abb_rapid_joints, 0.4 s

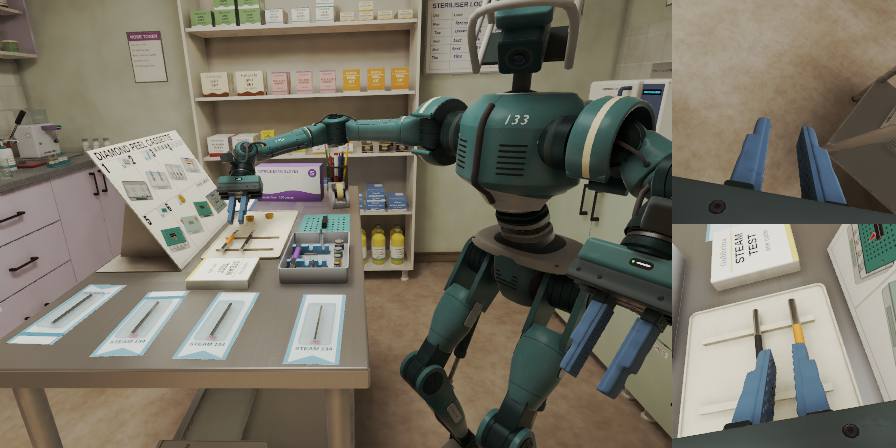R joints 90 65 -99 67 -39 58 -72, 584 -381 63, 42 63 -65, 83 -56 -1, 16. L joints 24 62 0 107 -120 82 12, 516 436 110, 64 -3 -77, -6 -100 -1, 24. Torso joints 372. Base. Camera 875 575 367, -50 -81 -32, -85 53 -3
T_ROB_R: MoveAbsJ [89.9,65.0,-99.5,67.0,-39.3,57.7,-71.5], vmax, fine, tool0;
T_ROB_R: g_MoveTo 15.6;
T_ROB_L: MoveAbsJ [24.0,61.6,0.1,106.9,-119.8,82.3,11.7], vmax, fine, tool0;
T_ROB_L: g_MoveTo 23.9;
Set_torso [372.0];
Set_base [0.0,0.0,0.0];

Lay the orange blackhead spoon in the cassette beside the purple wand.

T_ROB_R: MoveAbsJ [88.1,62.8,-98.6,61.9,-37.7,58.9,-74.8], vmax, fine, tool0;
Set_base [-0.1,-0.1,0.0];
